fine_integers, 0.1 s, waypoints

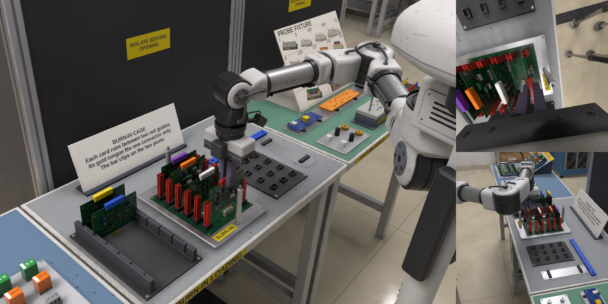R 602 175 122, 0 1 -100, -96 -27 0, 8. Base. Camera -121 686 737, 70 -49 -52, -55 -83 5
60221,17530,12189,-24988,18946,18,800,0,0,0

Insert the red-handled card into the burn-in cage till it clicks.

60193,17544,10364,-24938,18911,-13,1,63,-34,0
